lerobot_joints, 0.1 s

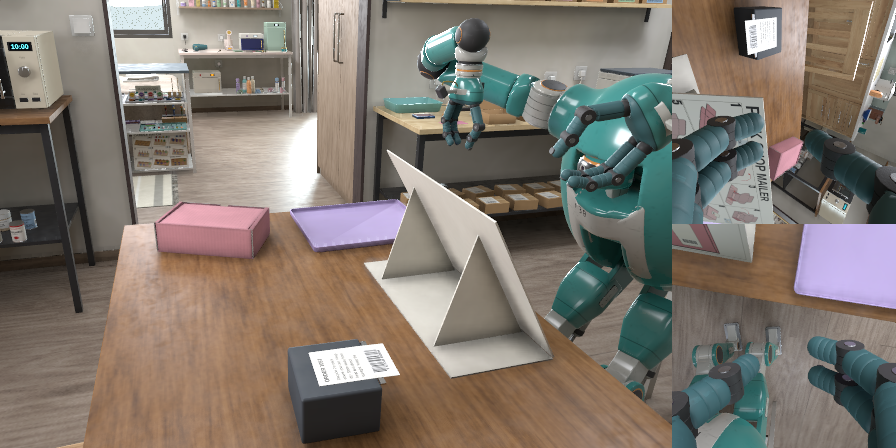R joints 111 90 -49 130 -61 103 -18, 358 -239 257, 0 1 -100, 0 -100 -1, 34, tips 0 -26 145, 12 25 147, -12 25 147. L joints 85 88 -25 108 -90 62 23, 607 247 357, 70 -43 -57, 55 -18 81, 29, tips 0 24 146, 12 -22 147, -12 -23 147. Torso joints 375. Base. Camera 1217 702 545, -45 -81 -38, -88 48 2
{"right_j1.pos": 111.4, "right_j2.pos": 90.4, "right_j3.pos": -49.2, "right_j4.pos": 130.2, "right_j5.pos": -60.7, "right_j6.pos": 102.8, "right_j7.pos": -18.1, "right_grip.pos": 27, "right_thumb_x.pos": 0.0, "right_thumb_y.pos": -26.2, "right_thumb_z.pos": 145.3, "right_index_x.pos": 11.5, "right_index_y.pos": 24.6, "right_index_z.pos": 146.8, "right_middle_x.pos": -11.5, "right_middle_y.pos": 24.9, "right_middle_z.pos": 146.6, "left_j1.pos": 85.0, "left_j2.pos": 88.2, "left_j3.pos": -25.0, "left_j4.pos": 108.3, "left_j5.pos": -89.8, "left_j6.pos": 62.2, "left_j7.pos": 23.4, "left_grip.pos": 23, "left_thumb_x.pos": 0.0, "left_thumb_y.pos": 23.9, "left_thumb_z.pos": 145.5, "left_index_x.pos": 11.5, "left_index_y.pos": -22.4, "left_index_z.pos": 146.7, "left_middle_x.pos": -11.5, "left_middle_y.pos": -22.5, "left_middle_z.pos": 146.8, "t1.pos": 374.6, "forward.pos": 0.0, "left.pos": 0.0, "turn_left.pos": 0.0}

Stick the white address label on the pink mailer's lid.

{"right_j1.pos": 111.3, "right_j2.pos": 90.4, "right_j3.pos": -49.3, "right_j4.pos": 130.2, "right_j5.pos": -60.7, "right_j6.pos": 102.8, "right_j7.pos": -18.1, "right_grip.pos": 27, "right_thumb_x.pos": 0.0, "right_thumb_y.pos": -25.8, "right_thumb_z.pos": 145.8, "right_index_x.pos": 11.5, "right_index_y.pos": 24.5, "right_index_z.pos": 146.5, "right_middle_x.pos": -11.5, "right_middle_y.pos": 24.9, "right_middle_z.pos": 146.8, "left_j1.pos": 85.0, "left_j2.pos": 88.2, "left_j3.pos": -25.0, "left_j4.pos": 108.3, "left_j5.pos": -89.8, "left_j6.pos": 62.2, "left_j7.pos": 23.4, "left_grip.pos": 23, "left_thumb_x.pos": 0.0, "left_thumb_y.pos": 23.8, "left_thumb_z.pos": 145.9, "left_index_x.pos": 11.5, "left_index_y.pos": -22.8, "left_index_z.pos": 146.8, "left_middle_x.pos": -11.5, "left_middle_y.pos": -22.9, "left_middle_z.pos": 146.9, "t1.pos": 374.6, "forward.pos": 11.4, "left.pos": 20.0, "turn_left.pos": -1.4}
